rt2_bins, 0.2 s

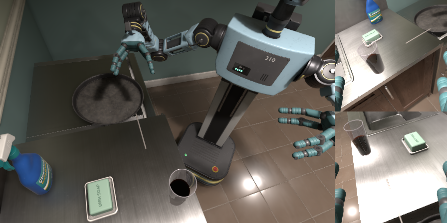R 411 -381 327, 76 46 -45, 45 -88 -14, 112, tips 19 -66 131, 19 66 131, -19 66 131, -19 -66 131. L 449 126 386, 32 -86 -40, -94 -25 -23, 112, tips 19 66 131, 19 -66 131, -19 -66 131, -19 66 131. Camera 850 -74 785, -58 -21 -79, -45 89 10

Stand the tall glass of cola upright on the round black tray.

0 128 128 128 128 128 128 0 128 128 128 128 128 128 128 128 128 128 128 128 128 128 128 128 128 128 0 128 128 128 128 128 128 128 128 128 128 128 128
